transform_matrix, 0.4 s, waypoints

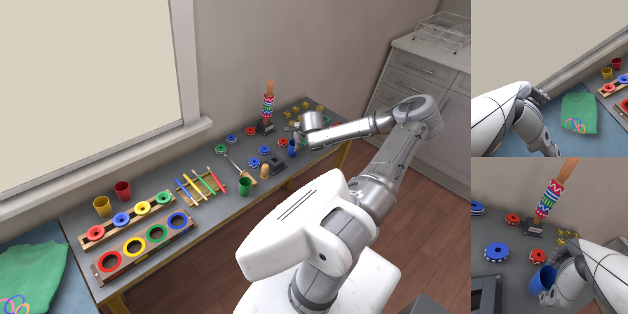R 492 -669 66, 0 0 -100, 68 -73 0, 44, tips 14 20 134, 25 80 135, 6 81 135, -11 44 68. L 548 421 339, 0 0 -100, -100 0 0, 104, tips 9 10 133, 25 -112 135, 7 -113 135, -11 -113 131. Base. Camera 21 223 895, 49 -53 -69, -71 -70 3
right matrix: 0.730 0.683 0.001 0.492 0.683 -0.730 0.001 -0.669 0.002 0.000 -1.000 0.066; gripper: 0.044; thumb: 0.014 0.020 0.134; index: 0.025 0.080 0.135; middle: 0.006 0.081 0.135; ring: -0.011 0.044 0.068
left matrix: 0.000 -1.000 -0.002 0.548 -1.000 0.000 0.000 0.421 0.000 0.002 -1.000 0.339; gripper: 0.104; thumb: 0.009 0.010 0.133; index: 0.025 -0.112 0.135; middle: 0.007 -0.113 0.135; ring: -0.011 -0.113 0.131
base: 0.000 0.000 0.000

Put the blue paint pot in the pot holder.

right matrix: 0.730 0.683 0.002 0.492 0.683 -0.730 0.001 -0.667 0.002 0.001 -1.000 0.125; gripper: 0.029; thumb: 0.014 0.031 0.133; index: 0.025 0.075 0.135; middle: 0.006 0.075 0.134; ring: -0.011 0.044 0.063
left matrix: 0.000 -1.000 -0.002 0.548 -1.000 0.000 -0.002 0.421 0.002 0.002 -1.000 0.339
